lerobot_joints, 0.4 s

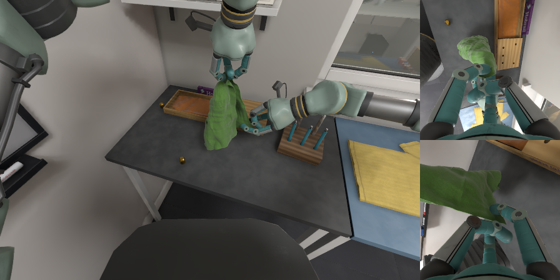R joints 91 53 -101 104 -69 35 -49, 545 -119 163, 27 77 -58, -20 -54 -82, 14, tips 0 28 103, 8 3 145, -8 3 146. L joints 121 2 -100 79 -112 103 53, 552 -49 326, 37 5 -93, 91 17 37, 14, tips 0 -28 102, 8 -3 146, -8 -3 146. Torso joints 290. Base. Head -1 47. Camera 106 -3 565, 68 -1 -74, -1 -100 0
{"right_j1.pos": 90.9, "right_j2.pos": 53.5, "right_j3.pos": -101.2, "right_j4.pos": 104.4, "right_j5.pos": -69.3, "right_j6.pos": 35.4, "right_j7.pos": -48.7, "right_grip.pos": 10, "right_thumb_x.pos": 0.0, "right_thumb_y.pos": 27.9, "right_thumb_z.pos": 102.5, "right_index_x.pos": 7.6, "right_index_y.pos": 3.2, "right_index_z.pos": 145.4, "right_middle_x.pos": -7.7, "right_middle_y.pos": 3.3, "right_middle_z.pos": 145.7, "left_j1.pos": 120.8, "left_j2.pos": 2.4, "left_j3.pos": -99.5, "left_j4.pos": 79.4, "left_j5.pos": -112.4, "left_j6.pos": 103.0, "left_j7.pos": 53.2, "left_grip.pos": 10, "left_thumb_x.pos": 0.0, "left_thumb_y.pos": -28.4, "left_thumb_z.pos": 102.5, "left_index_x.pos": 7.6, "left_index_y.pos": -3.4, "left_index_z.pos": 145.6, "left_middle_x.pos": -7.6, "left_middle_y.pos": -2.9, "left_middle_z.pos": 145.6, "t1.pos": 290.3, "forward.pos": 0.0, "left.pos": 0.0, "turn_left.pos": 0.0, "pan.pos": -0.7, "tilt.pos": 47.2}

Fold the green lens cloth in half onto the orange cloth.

{"right_j1.pos": 92.2, "right_j2.pos": 53.3, "right_j3.pos": -102.1, "right_j4.pos": 104.7, "right_j5.pos": -70.3, "right_j6.pos": 36.1, "right_j7.pos": -47.3, "right_grip.pos": 0, "right_thumb_x.pos": 0.0, "right_thumb_y.pos": 28.0, "right_thumb_z.pos": 102.7, "right_index_x.pos": 4.1, "right_index_y.pos": 2.4, "right_index_z.pos": 144.0, "right_middle_x.pos": -3.5, "right_middle_y.pos": 2.5, "right_middle_z.pos": 143.9, "left_j1.pos": 120.6, "left_j2.pos": 3.3, "left_j3.pos": -99.2, "left_j4.pos": 80.3, "left_j5.pos": -112.1, "left_j6.pos": 102.2, "left_j7.pos": 51.3, "left_grip.pos": 0, "left_thumb_x.pos": 0.0, "left_thumb_y.pos": -28.5, "left_thumb_z.pos": 101.7, "left_index_x.pos": 3.5, "left_index_y.pos": -2.5, "left_index_z.pos": 143.8, "left_middle_x.pos": -3.4, "left_middle_y.pos": -2.2, "left_middle_z.pos": 143.8, "t1.pos": 290.3, "forward.pos": 0.0, "left.pos": 0.0, "turn_left.pos": 0.0, "pan.pos": -0.7, "tilt.pos": 47.2}
